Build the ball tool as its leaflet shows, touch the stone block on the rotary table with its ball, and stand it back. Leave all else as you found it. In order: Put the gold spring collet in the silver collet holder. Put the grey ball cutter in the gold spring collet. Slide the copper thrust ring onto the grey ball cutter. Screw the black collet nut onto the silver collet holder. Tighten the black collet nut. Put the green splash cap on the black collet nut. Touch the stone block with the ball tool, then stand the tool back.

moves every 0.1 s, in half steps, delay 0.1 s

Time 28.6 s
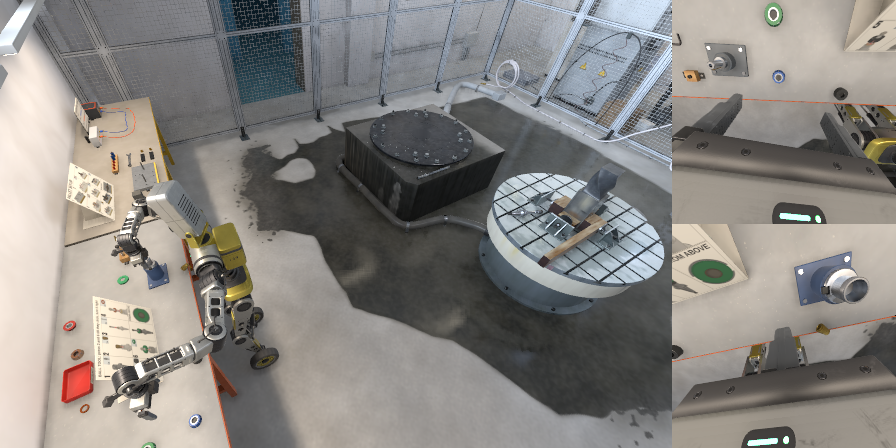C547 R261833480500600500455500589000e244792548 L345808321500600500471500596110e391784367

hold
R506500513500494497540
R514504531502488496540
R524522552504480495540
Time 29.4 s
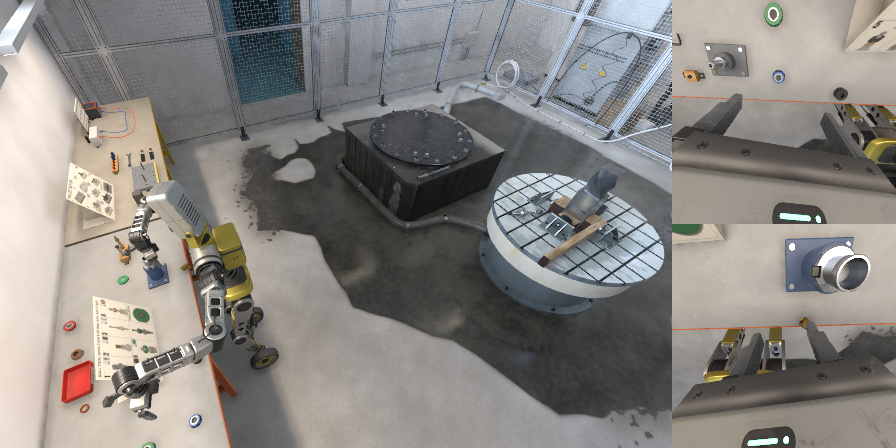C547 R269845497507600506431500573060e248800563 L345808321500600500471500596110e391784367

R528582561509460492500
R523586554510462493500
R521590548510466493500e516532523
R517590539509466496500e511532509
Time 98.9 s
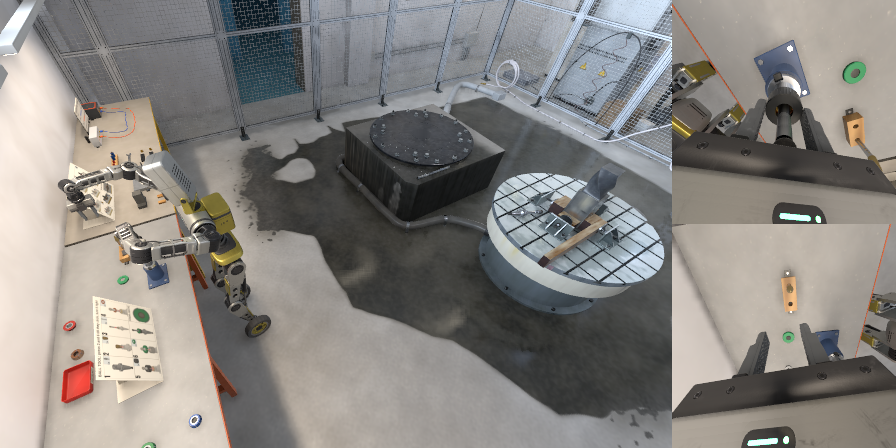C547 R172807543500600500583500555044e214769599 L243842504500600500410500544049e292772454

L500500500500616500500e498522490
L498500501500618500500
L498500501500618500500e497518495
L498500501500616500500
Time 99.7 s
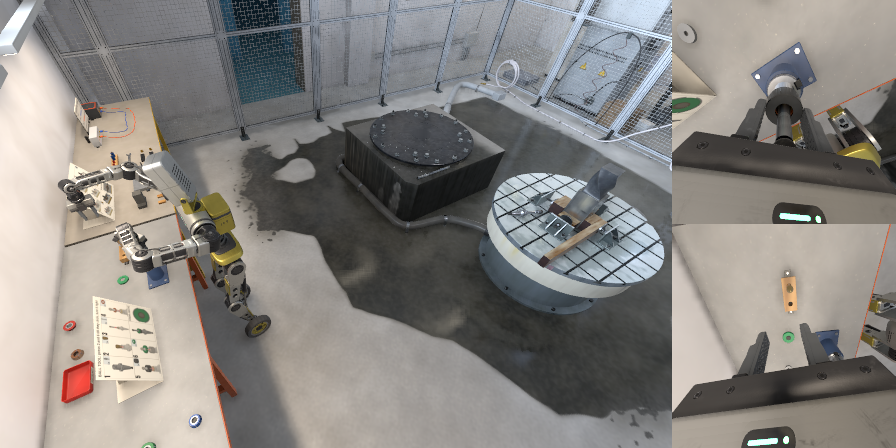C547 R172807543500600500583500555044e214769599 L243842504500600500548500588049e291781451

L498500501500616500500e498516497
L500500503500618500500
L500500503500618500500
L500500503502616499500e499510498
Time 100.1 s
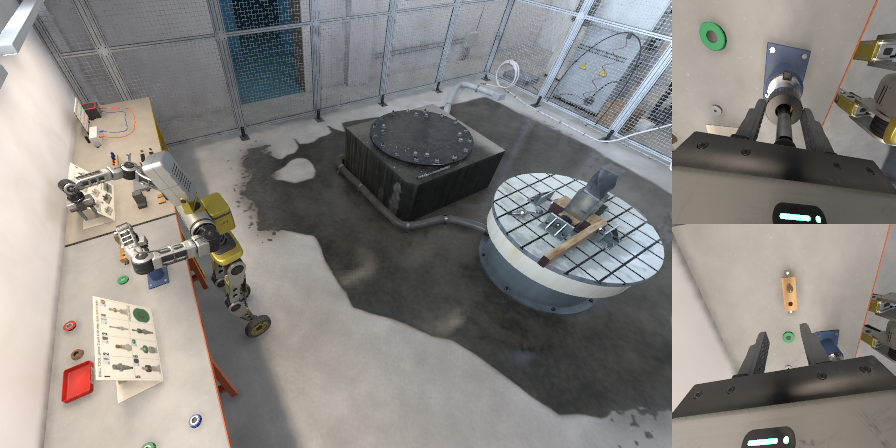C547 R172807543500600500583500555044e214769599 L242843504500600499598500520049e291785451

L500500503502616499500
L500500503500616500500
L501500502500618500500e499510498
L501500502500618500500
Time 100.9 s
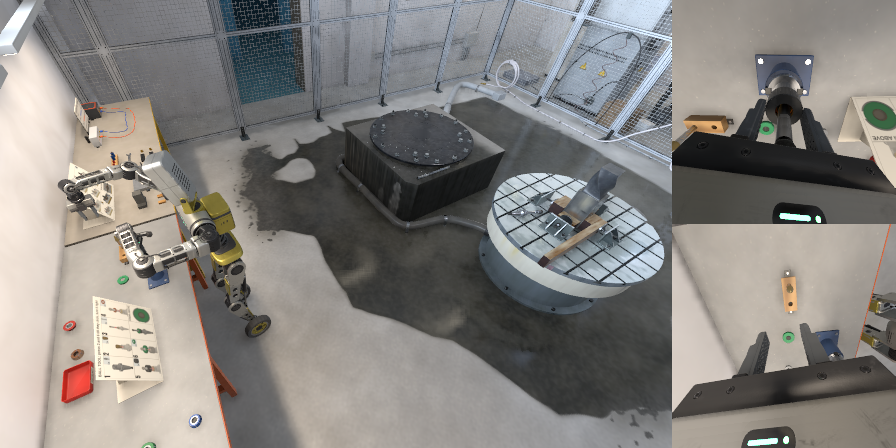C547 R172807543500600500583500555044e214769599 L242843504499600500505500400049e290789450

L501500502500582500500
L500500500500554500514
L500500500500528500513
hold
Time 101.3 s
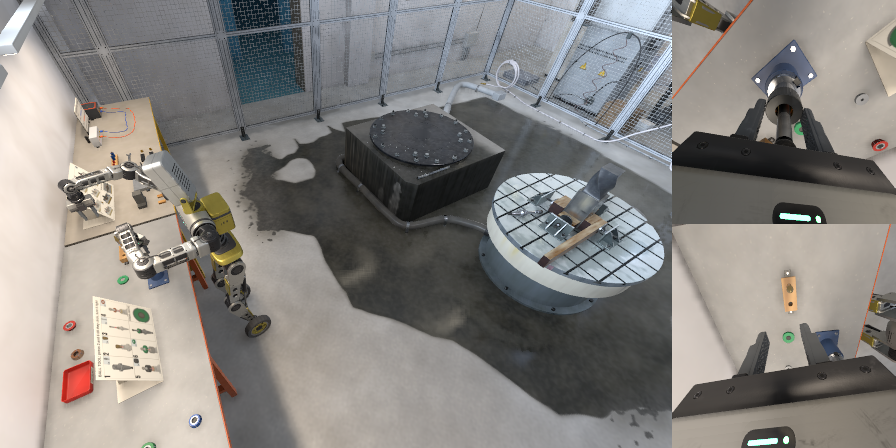C547 R172807543500600500583500555044e214769599 L242843504500600500453500412063e290791450

hold
hold
hold
L500500500500482500500
L500500500500460500500e500488503
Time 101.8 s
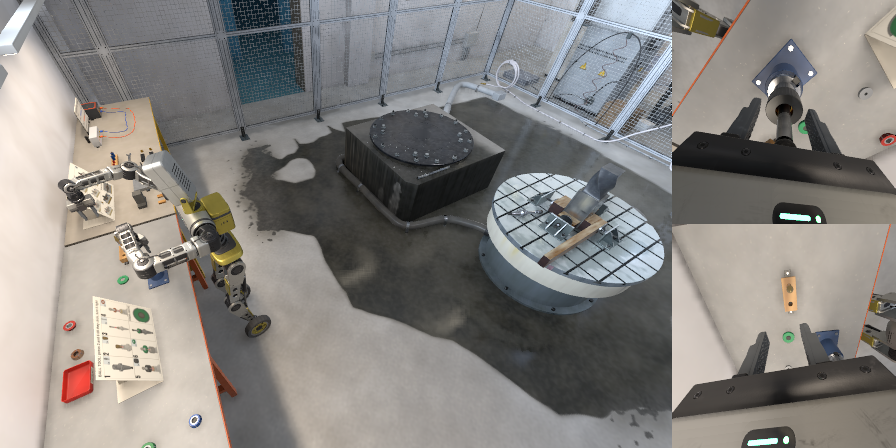C547 R172807543500600500583500555044e214769599 L242843504500600500456500410062e290791450

L500500500500430500500
L500498500500404500500
L502500499500390500500
L502500499500386500500e501486502
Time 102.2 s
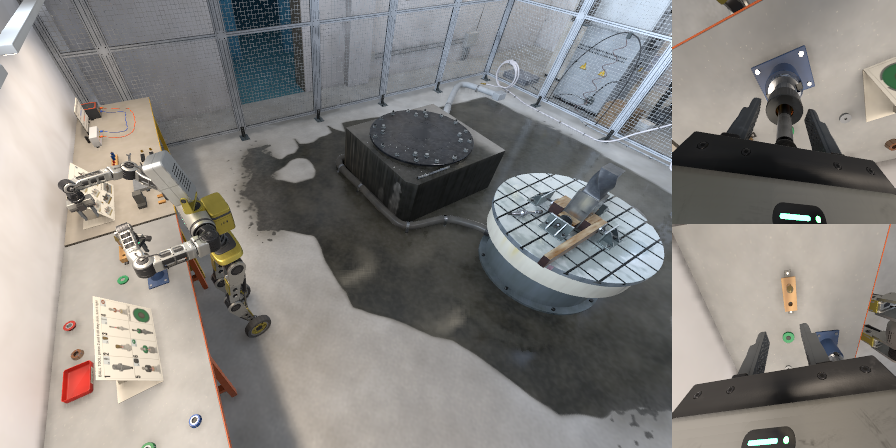C547 R172807543500600500583500555044e214769599 L242843504500600500519500402062e290789450

L500500500500384500500
L500500500500384500500
L500500500500384500500
L500500500500384500500e501486502
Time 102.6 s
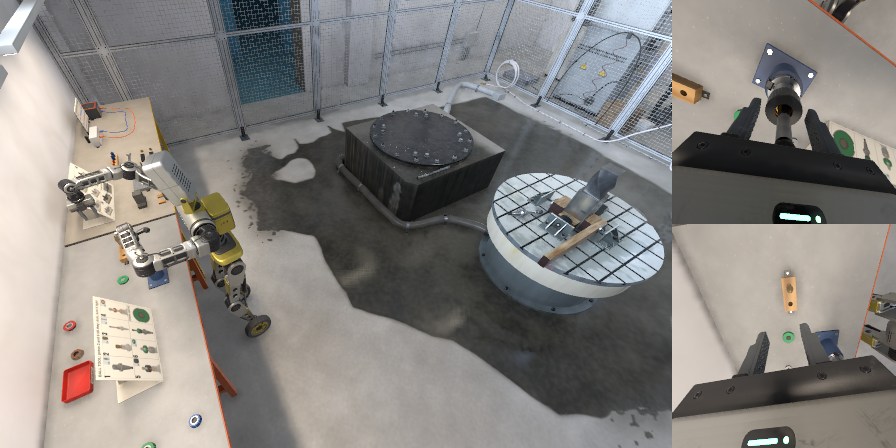C547 R172807543500600500583500555044e214769599 L243843504500600500581500441062e291787450

L500500500500384500500
L500500500500384500500
L500500500500384500500e502484503
L500500500500384500500
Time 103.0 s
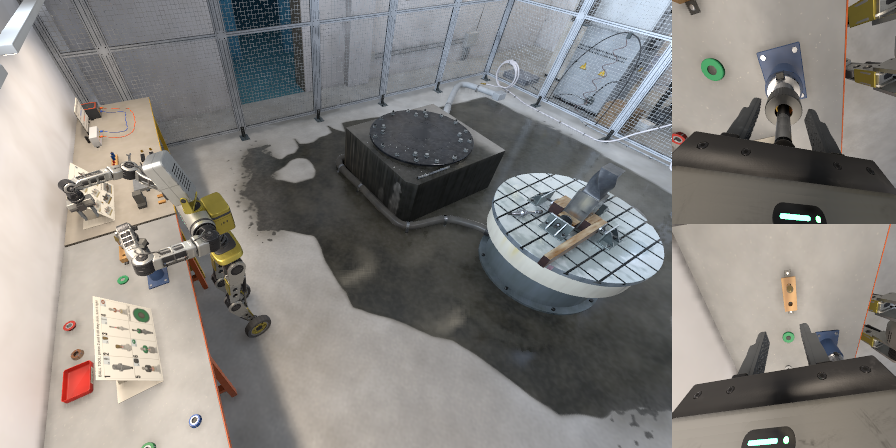C547 R172807543500600500583500555044e214769599 L243843504500600500597500523062e291783451

L500500500502384499500
L500498500502382499500e502482503
L500500500500382500500
L500500500500384500500
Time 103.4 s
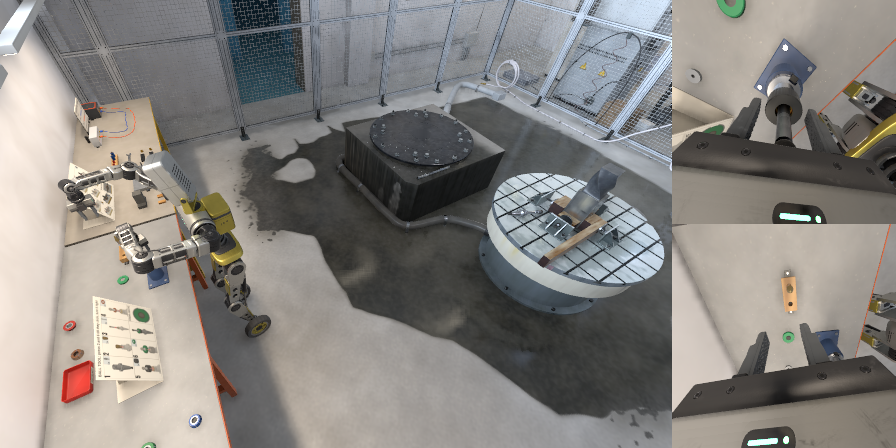C547 R172807543500600500583500555044e214769599 L242843504500600500535500594062e291780451

L500500500500384500500e503480505
L500500500500384500500
L500500500500384500500
L500500500500384500500e503478508
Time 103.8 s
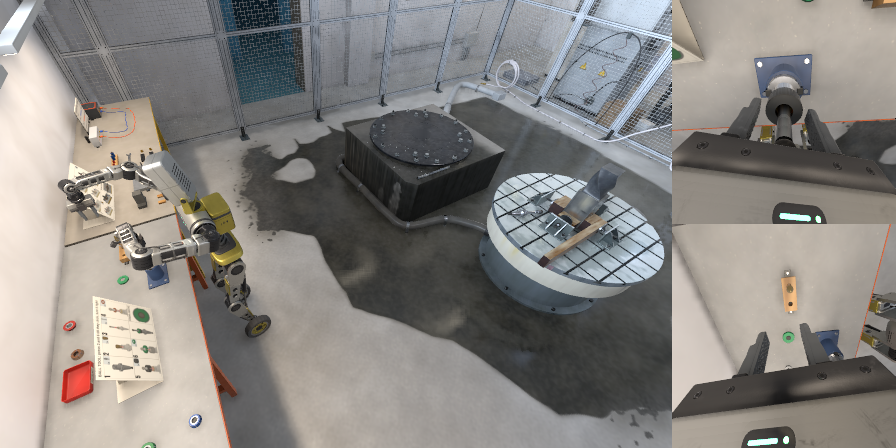C547 R172807543500600500583500555044e214769599 L243843504500600500451500587062e292776453

L500500500500384500500
L500500500500384500500
L500500500500386500500e504476509
L500498500500394500500
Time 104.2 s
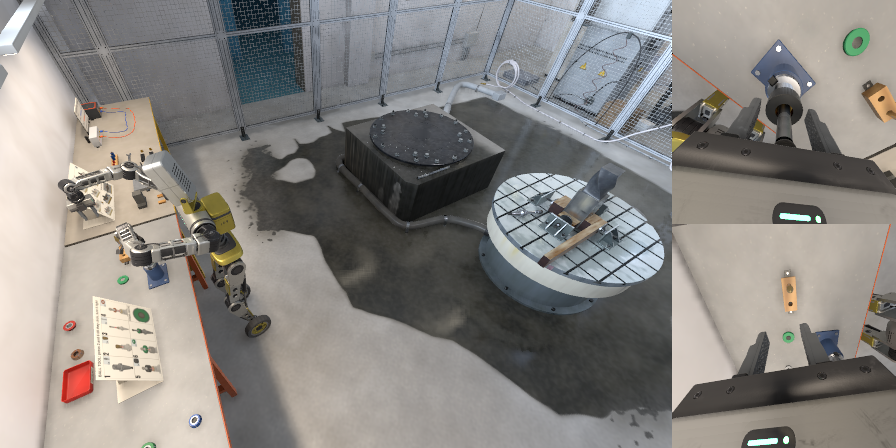C547 R172807543500600500583500555044e214769599 L243843504500600500402500520062e292771455

L500500500500418500500
L500500500500446500460
L500500500501474502460
L500500500501492502460
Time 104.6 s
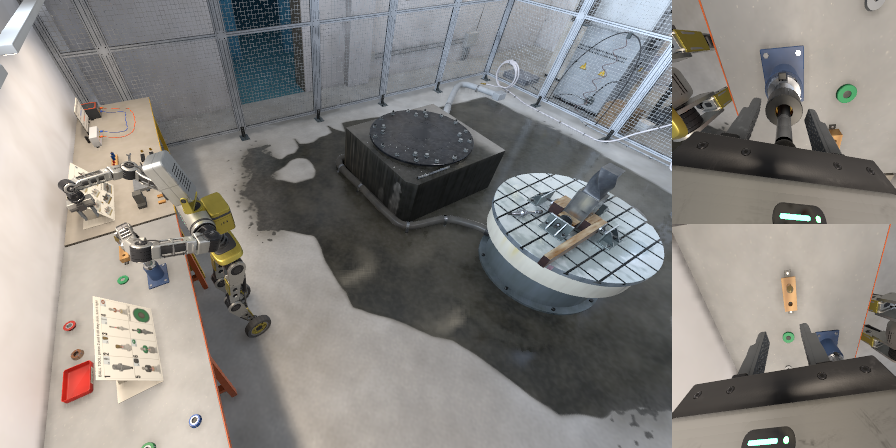C547 R172807543500600500583500555044e214769599 L242843504500600500403500477049e293769456

L500500500500498500490
L500500500500502500490
L500500500500518500490
L500500500500538500500e500504497
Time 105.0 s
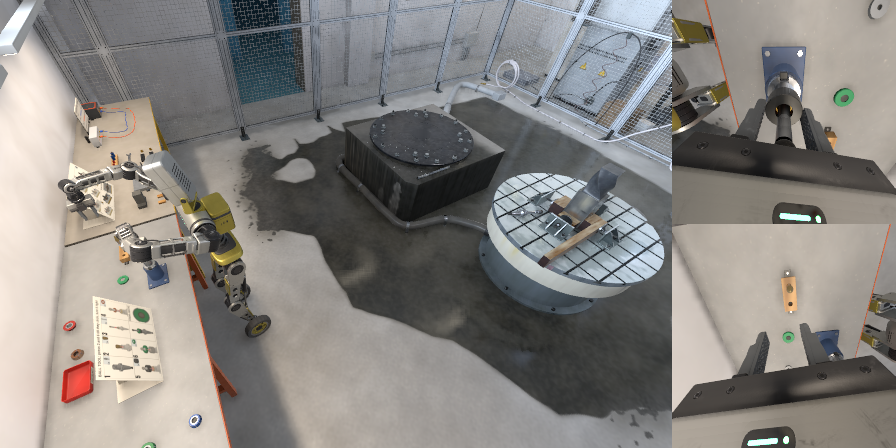C547 R172807543500600500583500555044e214769599 L243843504500600500402500481049e293769455

L500500500500570500500
L500500500500596500500
L500500500500610500500e498520490
L500500500500614500500
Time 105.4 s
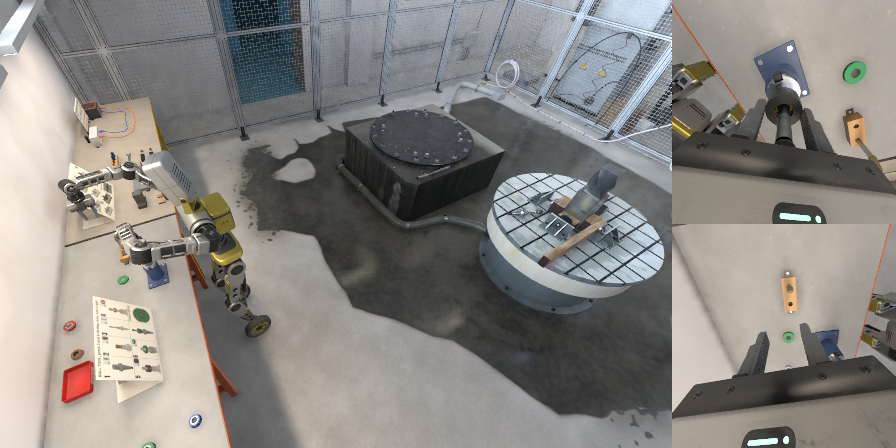C547 R172807543500600500583500555044e214769599 L243843504500600500410500544049e292773454

L500500500500616500500
L500500500500616500500e499520491
L500500500500616500500
L500500500500618500500
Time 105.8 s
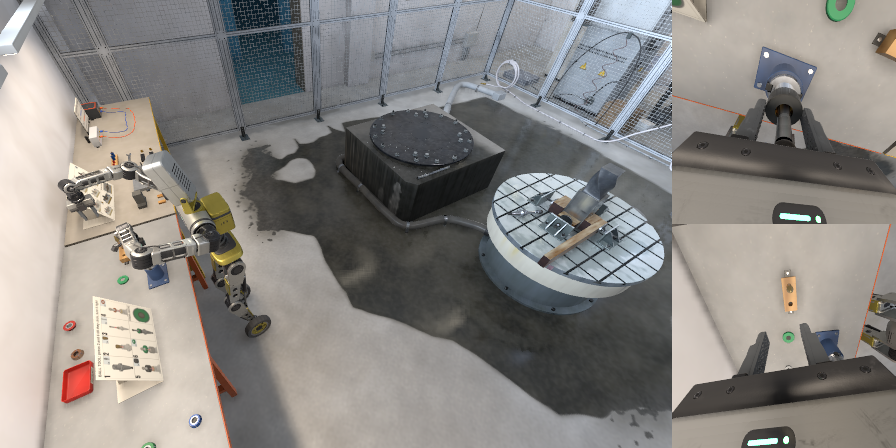C547 R172807543500600500583500555044e214768599 L242843504500600500464500593049e291778452

L500500500500618500500e499514496
L500500500500616500500
L500500500500616500500
L500500500500616500500e498516497
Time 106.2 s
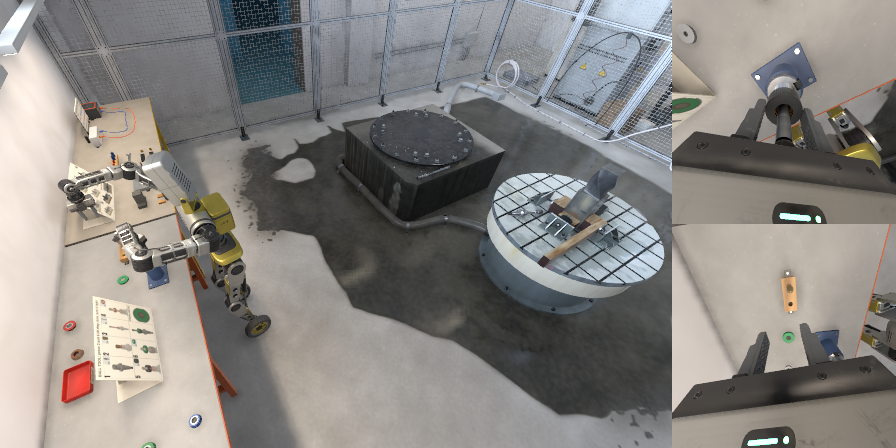C547 R172807543500600500583500555044e214769599 L242843504500600500557500582049e291782451

L500500500500616500500
L500500500500616500500
L500500500500618500500e497512500
L500500500500618500500
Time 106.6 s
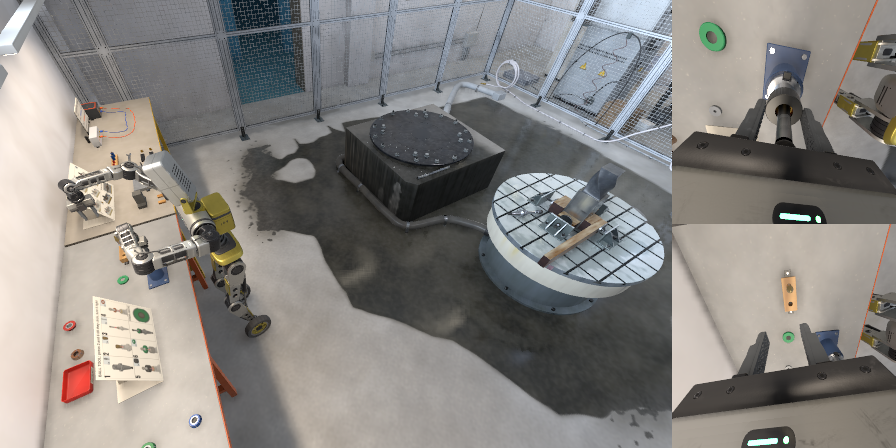C547 R172807543500600500583500555044e214769599 L242843504500600500598500520049e291785450

L500500500500616500500
L500500500500616500500e499510498
L500500500500616500500
L500500500500616500500
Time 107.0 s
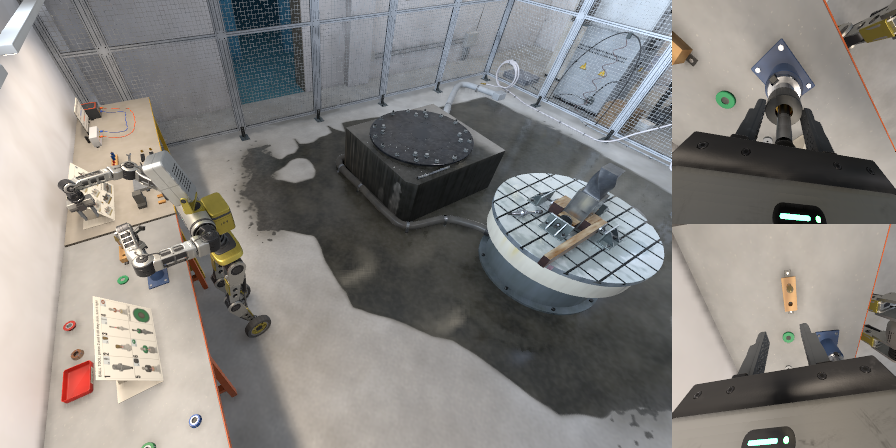C547 R172807543500600500583500555044e214768599 L242843504500600500579500439049e290787450

L500500500500618500500e498506501
L500500500500616500500
L500500500500614500500
L500500500500608500500
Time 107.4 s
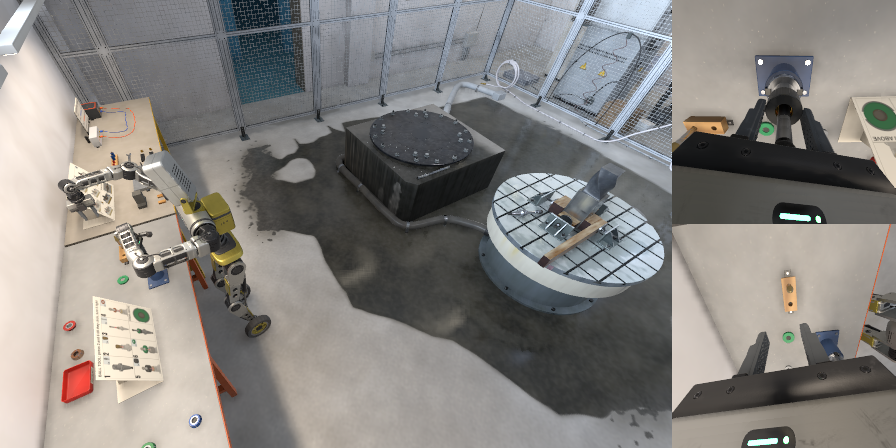C547 R172807543500600500583500555044e214769599 L242843504500600500495500400049e290790450

L500500500500582500500
L500500500500554500514e500500500
L500500500500528500513
hold
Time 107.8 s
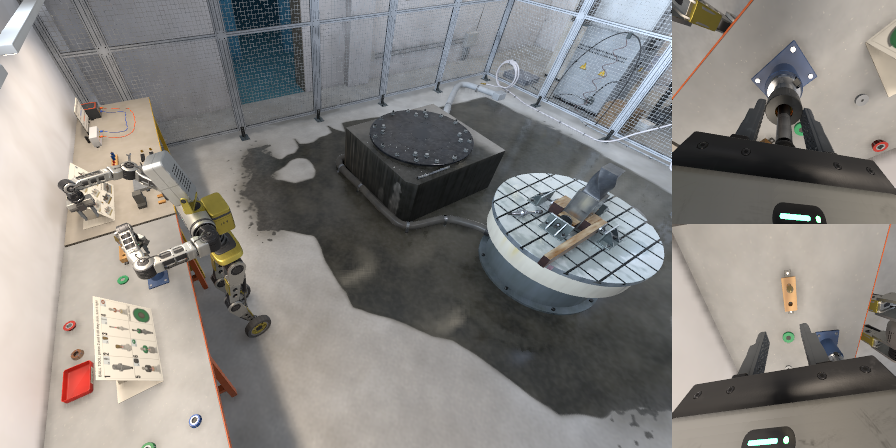C547 R172807543500600500583500555044e214768599 L242843504500600500452500412063e290790450

hold
hold
hold
L500500500500482500500
L500500500500460500500
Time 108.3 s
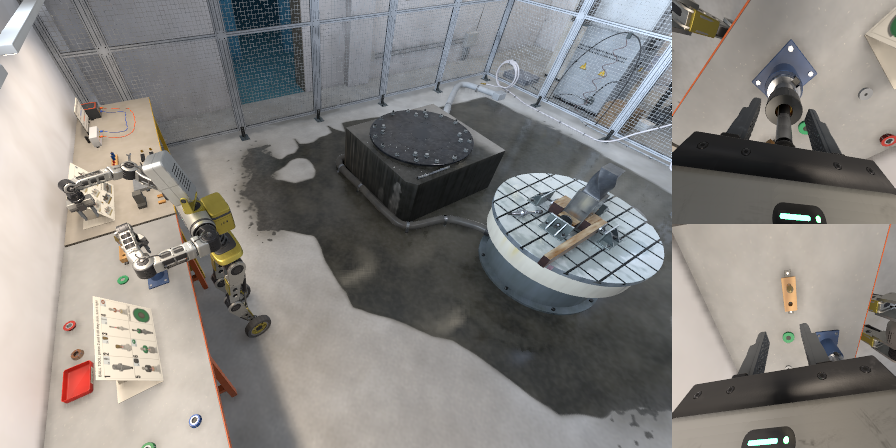C547 R172807543500600500583500555044e214769599 L242843504500600500453500412062e290790450

L500500500500430500500
L500500500500404500500e503490498
L500500500500390500500
L500498500500386500500
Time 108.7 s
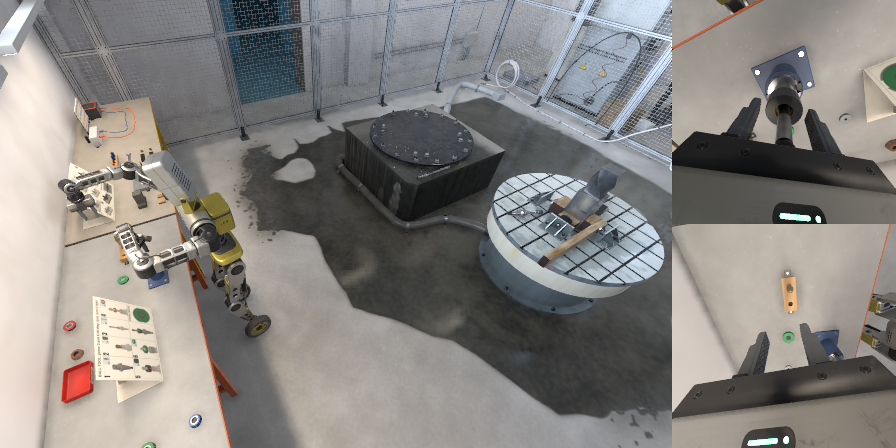C547 R172807543500600500583500555044e214768599 L242843504500600500509500400062e290789450

L500498500500384500500e503484500
L500500500500384500500
L500500500500384500500
L500500500500384500500e501488502
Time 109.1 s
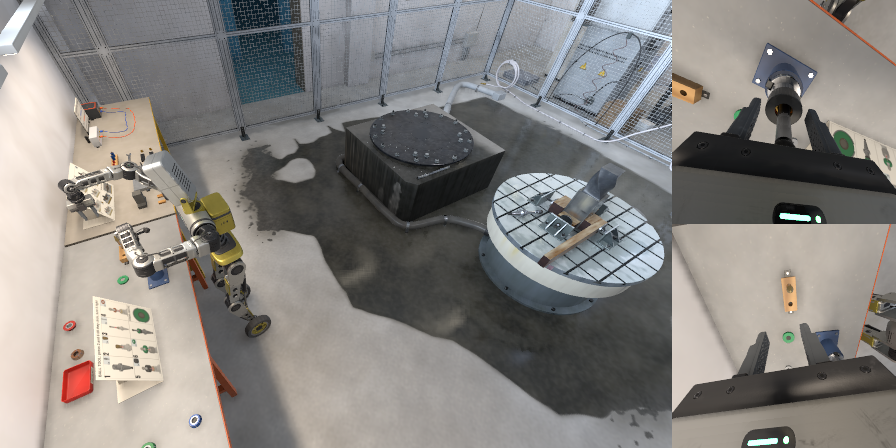C547 R172807543500600500583500555044e214769599 L243843504500600500581500441062e291787450

L500500500500384500500
L501500502500384500500
L500498500500384500500e503488500
L500500500502384499500
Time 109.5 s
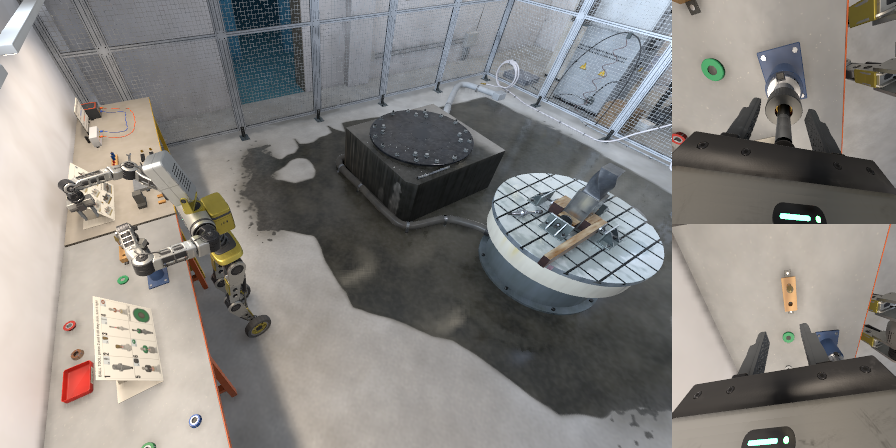C547 R172807543500600500583500555044e214769599 L243843504500600500597501523062e291784450

L500500500502382499500e502482503
L500500500500382500500
L500498500500384500500
L502500499502384499500e502484503
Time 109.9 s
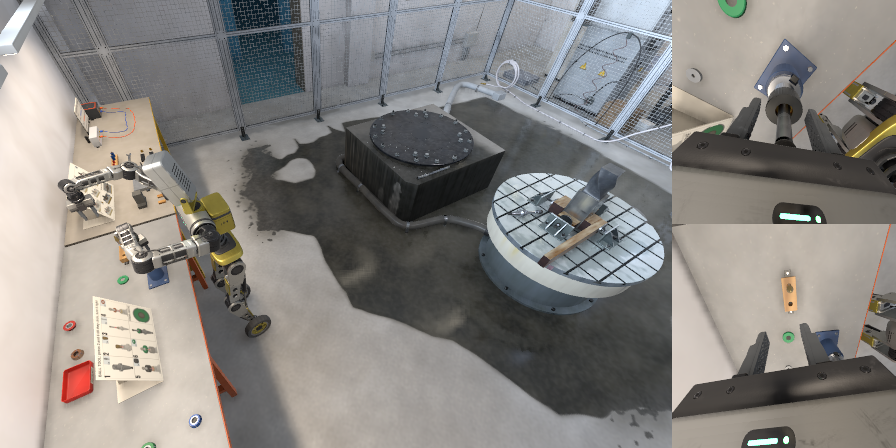C547 R172807543500600500583500555044e214769599 L243843504500600500545500589062e291781451

L499500498500384500500
L500500500500384500500e503480505
L500500500500384500500
L500500500500384500500e503478508
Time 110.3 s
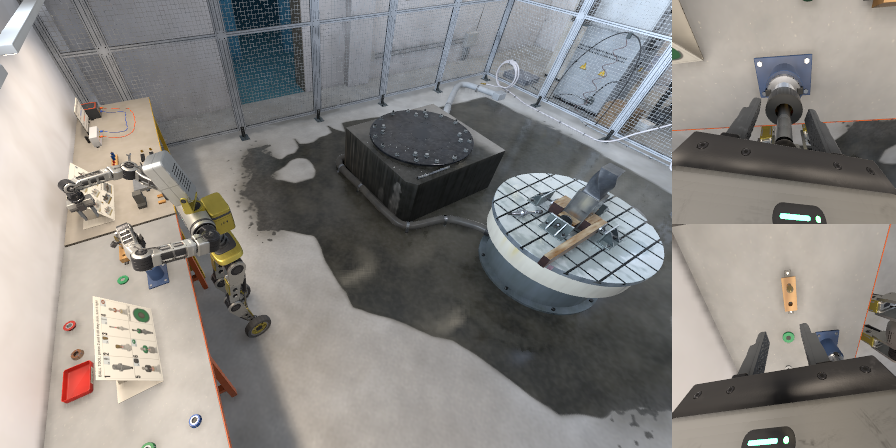C547 R172807543500600500583500555044e214769599 L243843504500600500461500592062e292777452

L500498500500384500500
L500498500500384500500
L500500500500386500500e504476509
L500500500501392502500
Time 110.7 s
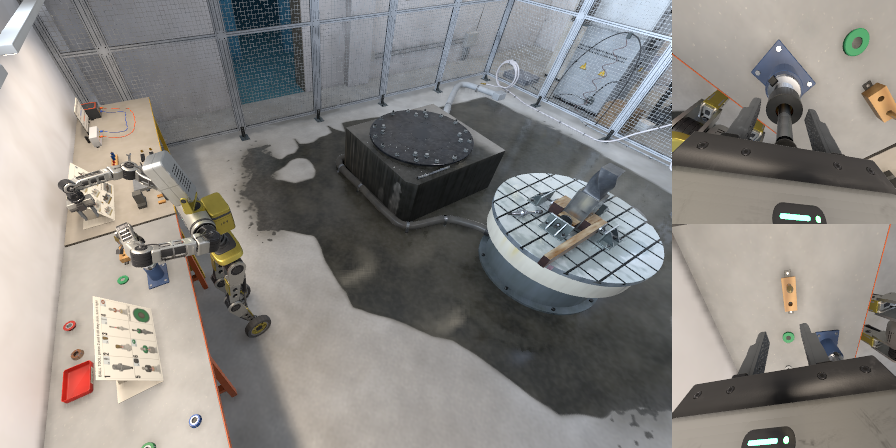C547 R172807543500600500583500555044e214769599 L243843504500600500402500520062e292772454

L500500500501418502500
L500500500502446499460
L500500500500474500460
L500500500500492500460
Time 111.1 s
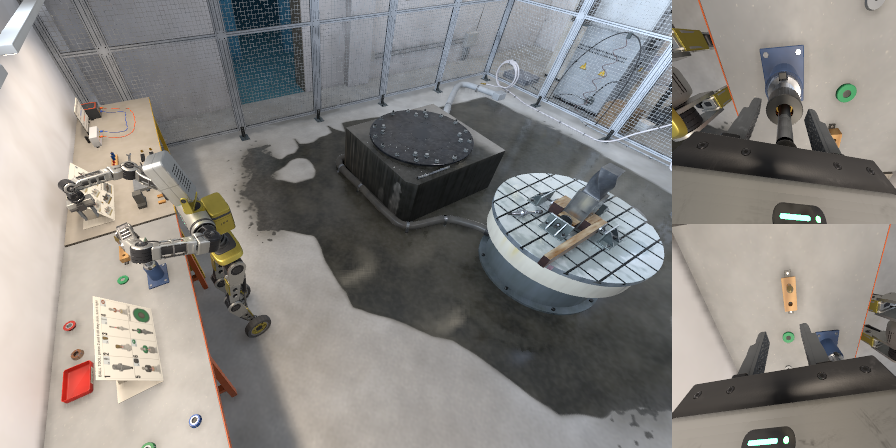C547 R172807543500600500583500555044e214769599 L243843504500600500403500477049e293770455

L500500500500500500490
L500500500500504500490
L500500500500518500490
L500500500500536500500e500502497
